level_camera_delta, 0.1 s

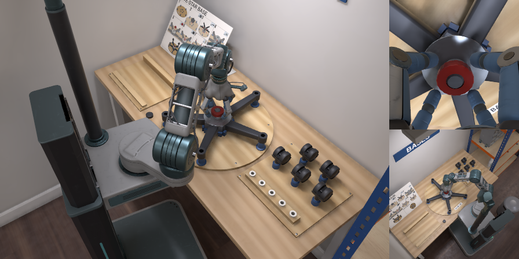R 79 1039 1087, -1 100 0, -84 -1 -55, 68, tips 0 -43 157, 44 0 157, 0 43 157, -44 0 158. Base. Camera 1130, -1 73 68, 100 1 0

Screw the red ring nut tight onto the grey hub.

R500500500500500500499t500500500i500500500m500501500r500500500
